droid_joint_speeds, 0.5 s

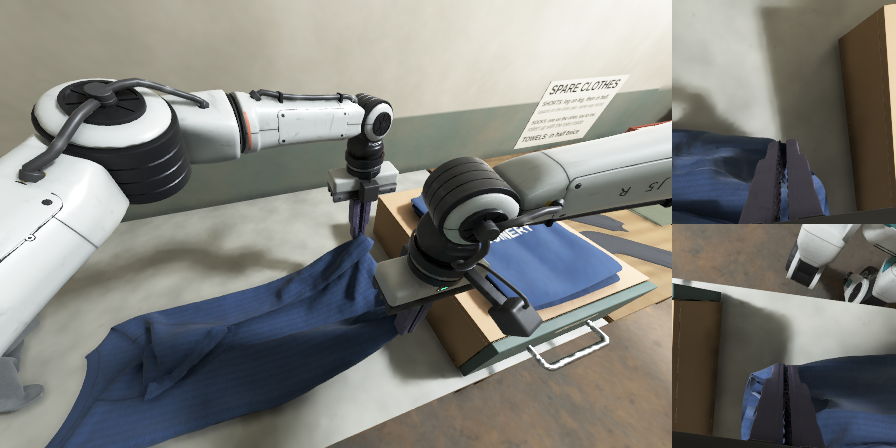R joints 115 35 -109 130 -77 74 -107, 313 -116 958, 0 0 -100, -29 96 0, 3. L joints 103 -7 -109 54 113 -82 73, 530 -52 959, 0 0 -100, 28 -96 0, 7. Torso joints 363. Base. Head 0 43. Camera 153 0 1338, 73 0 -68, 0 -100 0

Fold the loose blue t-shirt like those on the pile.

[-0.02, 0.00, -0.02, 0.00, -0.03, -0.02, 0.01, 1.00, -0.02, 0.00, -0.01, 0.00, -0.01, 0.01, 0.00, 0.94, 0.066, 0.000, 0.000, 0.000, 0.00, 0.00]
